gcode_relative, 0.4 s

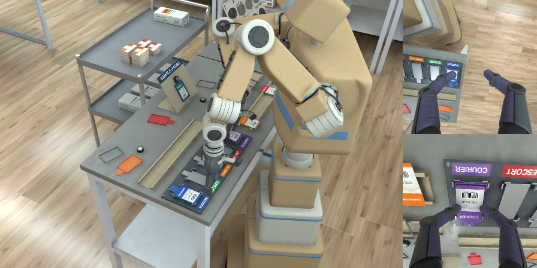R 268 -132 41, 12 -5 -99, 41 91 1, 36, tips 0 -25 146, 0 27 147. L 324 333 225, 0 0 -100, 22 98 0, 53, tips 0 35 146, 0 -35 147. Base. Camera 292 1203 1204, 6 -75 -66, -100 -7 0

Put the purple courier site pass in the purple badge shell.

T1 G91 G1 X-2.8 Y1.7 Z-2.8 A-0.3 B0.0 C0.0 S21.0
T2 G91 G1 X0.0 Y0.0 Z0.0 A0.0 B0.0 C0.0 S53.3
